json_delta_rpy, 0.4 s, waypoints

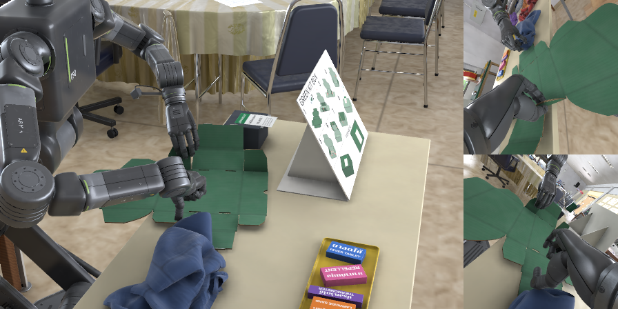R 357 -156 52, 2 24 -97, 7 97 24, 30, tips 16 16 107, 16 78 108, 6 43 74, -10 40 66, -22 39 60. L 299 120 52, 16 5 -99, -26 97 0, 4, tips 15 -36 124, 19 -54 124, 5 -56 126, -13 -57 123, -28 -53 109. Base. Camera 625 -1453 869, -10 88 -46, 99 12 0

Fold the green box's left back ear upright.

{"right": {"position": {"x": -0.2, "y": 0.0, "z": 0.0}, "thumb": {"thumb_x": 0.1, "thumb_y": 0.1, "thumb_z": 0.0}, "index": {"index_x": -0.3, "index_y": 0.0, "index_z": -0.1}, "middle": {"middle_x": 0.0, "middle_y": 0.1, "middle_z": 0.6}, "ring": {"ring_x": -0.5, "ring_y": 0.0, "ring_z": 0.1}, "little": {"little_x": 0.8, "little_y": 0.0, "little_z": 0.0}}, "left": {"position": {"x": 13.5, "y": -4.2, "z": 38.4}, "rotation": {"roll": 0.0, "pitch": 0.9, "yaw": -0.4}, "grip": 0.27, "thumb": {"thumb_x": 0.0, "thumb_y": 11.0, "thumb_z": 0.0}, "index": {"index_x": 1.0, "index_y": -12.0, "index_z": 1.0}, "middle": {"middle_x": -1.0, "middle_y": -11.4, "middle_z": -0.1}, "ring": {"ring_x": 1.2, "ring_y": -11.2, "ring_z": -0.8}, "little": {"little_x": -0.3, "little_y": -16.1, "little_z": 0.2}}}
